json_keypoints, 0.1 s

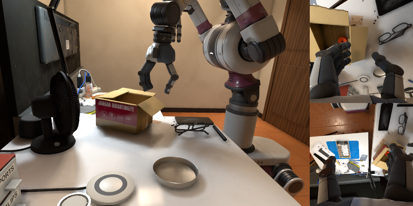R 457 46 326, 0 0 -100, 0 100 0, 126, tips 0 -75 145, 23 74 147, 0 74 147, -23 74 147. L 537 293 158, 4 -2 -100, -86 50 -4, 52, tips 0 36 145, 23 -34 146, 0 -34 146, -23 -34 146. Camera 642 975 301, -14 -95 -28, -99 13 6
{"right": {"points": [457.4, 45.4, 445.7, 457.4, -27.5, 325.6, 457.4, 118.6, 325.7], "thumb": [0.0, -75.3, 145.1], "index": [23.0, 73.6, 146.7], "middle": [0.0, 73.6, 146.7], "ring": [-23.0, 73.6, 146.7]}, "left": {"points": [531.8, 294.7, 277.5, 505.5, 310.8, 156.0, 567.9, 274.5, 159.2], "thumb": [0.0, 35.9, 145.0], "index": [23.0, -33.6, 146.1], "middle": [0.0, -34.1, 146.3], "ring": [-23.0, -34.1, 146.3]}}

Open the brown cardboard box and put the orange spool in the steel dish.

{"right": {"points": [457.7, 46.3, 445.3, 457.6, -26.7, 325.3, 457.7, 119.4, 325.3]}, "left": {"points": [556.6, 284.9, 286.1, 547.7, 289.8, 161.2, 608.7, 254.4, 176.3], "thumb": [0.0, 35.3, 145.4], "index": [23.0, -33.7, 146.1], "ring": [-23.0, -34.1, 146.2]}}
